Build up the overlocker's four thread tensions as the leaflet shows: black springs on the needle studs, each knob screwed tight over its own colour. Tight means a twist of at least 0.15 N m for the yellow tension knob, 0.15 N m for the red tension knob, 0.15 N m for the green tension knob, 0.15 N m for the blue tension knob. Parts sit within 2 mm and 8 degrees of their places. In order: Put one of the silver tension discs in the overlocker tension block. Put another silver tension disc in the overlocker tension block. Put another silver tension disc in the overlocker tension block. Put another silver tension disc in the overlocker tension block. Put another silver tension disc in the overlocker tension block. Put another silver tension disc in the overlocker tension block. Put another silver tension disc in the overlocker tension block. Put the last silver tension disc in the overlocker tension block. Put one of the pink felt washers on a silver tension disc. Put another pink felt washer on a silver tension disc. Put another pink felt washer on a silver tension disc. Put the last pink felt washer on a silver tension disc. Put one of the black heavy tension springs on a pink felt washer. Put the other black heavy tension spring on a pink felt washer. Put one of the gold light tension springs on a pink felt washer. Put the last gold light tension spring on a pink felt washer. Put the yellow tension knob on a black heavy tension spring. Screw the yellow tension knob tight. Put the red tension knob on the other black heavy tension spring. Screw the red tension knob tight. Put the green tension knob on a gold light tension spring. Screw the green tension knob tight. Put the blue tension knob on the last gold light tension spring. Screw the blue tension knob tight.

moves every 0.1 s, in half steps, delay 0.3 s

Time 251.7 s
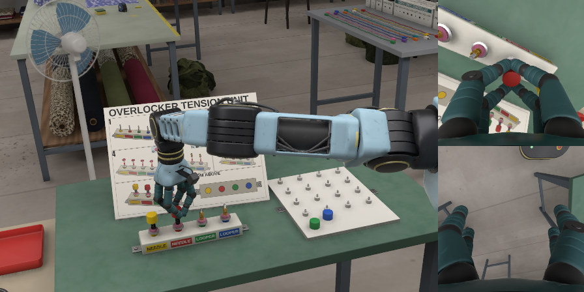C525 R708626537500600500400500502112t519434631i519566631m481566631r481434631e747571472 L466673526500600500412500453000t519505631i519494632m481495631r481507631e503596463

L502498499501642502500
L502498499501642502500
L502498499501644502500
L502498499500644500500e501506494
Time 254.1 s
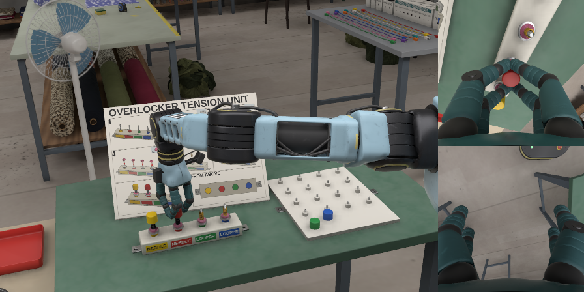C525 R708626538500600500400500502112t519434631i519566631m481566631r481434631e747571472 L466673526500600500561500421000t519505631i519494632m481495631r481507631e503598462

L502498499500414500500t500497499i500507497m500505497r500494497
L502498499500378500500t500504500i500498499m500497499r500502499
L503498498500364500500t500508500i500492500m500492500r500507500
L503498498500358500500t500508500m500492500r500508500
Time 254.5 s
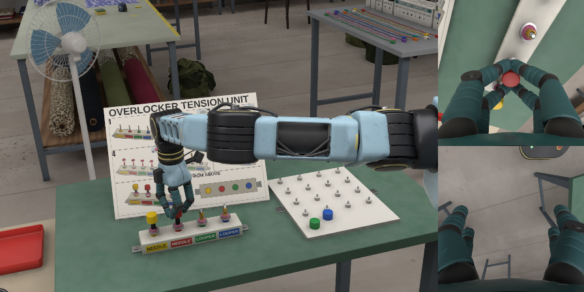C525 R708626537500600500400500502112t519434631i519566631m481566631r481434631e747571472 L466673526500600500577500436000t518506631i519494631m481495631r481506631e502598462

L503498498500358500500m500493500r500507501
L502498499501358502500m500497500
L500498497501358502500e499504498
L500498497500356500500
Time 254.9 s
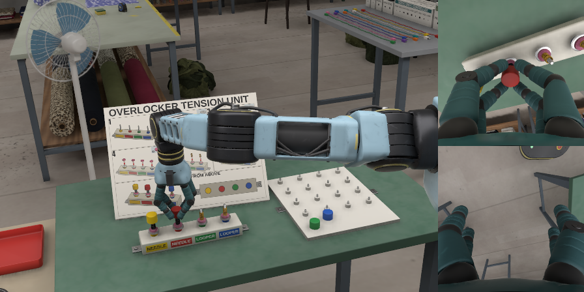C525 R708626538500600500400500502112t519434631i519566631m481566631r481434631e747571472 L466673527500600500599500515010t518514631i519487631m481487631r481513631e503597462

L502498499502356499500
L502498499500356500500
L502498499500358500500
L502498499500358500500
